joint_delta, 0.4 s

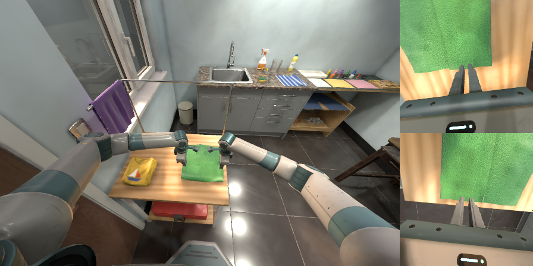R joints 49 23 -71 88 49 -87 -30, 601 -99 874, 7 0 -100, 100 -1 7, 13. L joints 63 29 -94 90 61 -73 -23, 601 138 873, 7 0 -100, -100 0 -7, 11. Torso joints 902. Base. Head 4 45. Camera 138 6 1629, 70 5 -71, 7 -100 0

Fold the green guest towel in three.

R459521481564441518545497 L467520483564420513568500 E500500
